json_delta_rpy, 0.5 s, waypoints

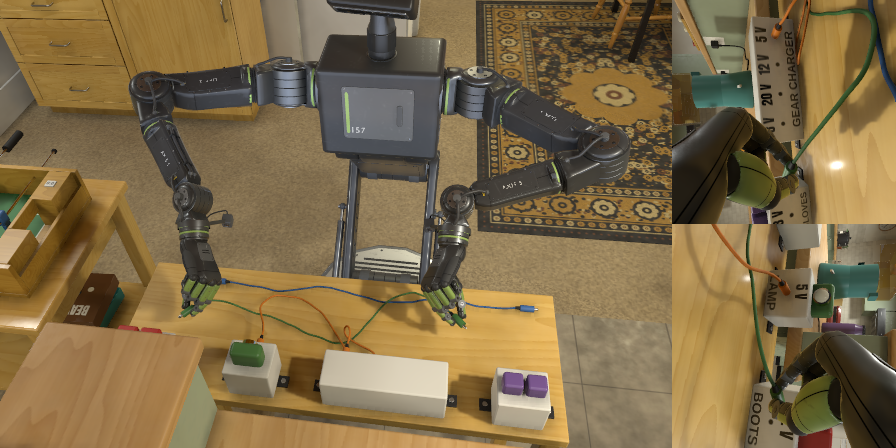R 568 -327 71, 60 -37 -71, 56 83 4, 2, tips 14 34 124, 17 58 126, 6 45 64, -10 43 57, -22 41 52. L 516 207 72, 52 50 -69, -71 70 -4, 2, tips 13 -35 124, 16 -59 126, 7 -45 64, -10 -42 57, -22 -41 52. Base. Camera 1207 157 1047, -67 -17 -72, -18 98 -6

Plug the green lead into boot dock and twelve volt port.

{"right": {"position": {"x": -7.3, "y": -15.6, "z": 2.0}, "rotation": {"roll": 0.2, "pitch": 0.0, "yaw": 13.1}, "grip": 0.00, "thumb": {"thumb_x": 1.8, "thumb_y": 9.0, "thumb_z": -1.8}, "index": {"index_x": 0.3, "index_y": -8.4, "index_z": -2.3}, "middle": {"middle_x": 0.0, "middle_y": 0.1, "middle_z": 0.9}, "ring": {"ring_x": 0.6, "ring_y": -1.0, "ring_z": 0.1}, "little": {"little_x": 0.5, "little_y": -0.2, "little_z": 0.6}}, "left": {"position": {"x": 9.0, "y": -49.2, "z": 0.0}, "rotation": {"roll": -0.4, "pitch": 0.6, "yaw": -16.0}, "grip": 0.00, "thumb": {"thumb_x": 2.0, "thumb_y": -11.2, "thumb_z": -3.1}, "index": {"index_x": 1.6, "index_y": 10.8, "index_z": -3.3}, "middle": {"middle_x": 0.0, "middle_y": 0.0, "middle_z": -0.1}, "ring": {"ring_x": -0.1, "ring_y": -0.2, "ring_z": -0.1}, "little": {"little_x": 0.0, "little_y": -1.0, "little_z": -1.0}}, "base": {"forward": -0.3, "left": -0.2, "turn_left": 0.0}}
